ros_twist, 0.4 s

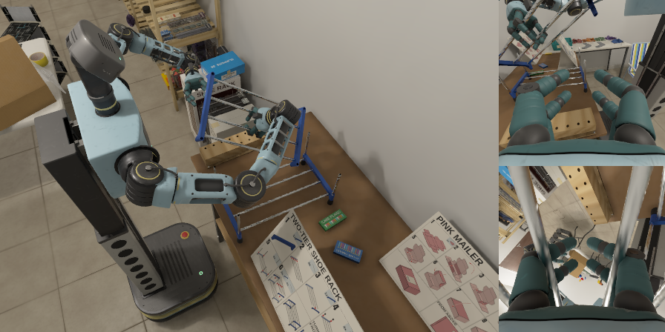R 501 6 309, -27 65 -71, -53 -72 -45, 12, tips 19 -14 126, 19 14 125, -19 14 125, -19 -14 125. L 384 245 288, -18 -98 -12, -98 19 -6, 34, tips 19 25 131, 19 -25 131, -19 -25 131, -19 24 131. Base. Camera 96 -802 1273, 26 53 -81, 89 -45 -1

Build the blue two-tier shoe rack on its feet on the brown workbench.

right_twist: {linear: {x: 0.008, y: -0.116, z: -0.044}, angular: {x: -0.46, y: -0.40, z: 0.38}}
right_gripper: {position: 0.000}
right_thumb: {thumb_x: 0.000, thumb_y: 0.000, thumb_z: 0.000}
right_index: {index_x: 0.000, index_y: 0.000, index_z: 0.000}
right_middle: {middle_x: 0.000, middle_y: 0.000, middle_z: 0.000}
right_ring: {ring_x: 0.000, ring_y: 0.000, ring_z: 0.000}
left_twist: {linear: {x: -0.001, y: 0.001, z: -0.001}, angular: {x: -0.01, y: 0.01, z: 0.00}}
left_gripper: {position: 0.034}
left_thumb: {thumb_x: 0.000, thumb_y: 0.000, thumb_z: 0.000}
left_index: {index_x: 0.000, index_y: 0.000, index_z: 0.000}
left_middle: {middle_x: 0.000, middle_y: 0.000, middle_z: 0.000}
left_ring: {ring_x: 0.000, ring_y: 0.000, ring_z: 0.000}
cmd_vel: {linear: {x: 0.000, y: 0.000}, angular: {z: 0.000}}
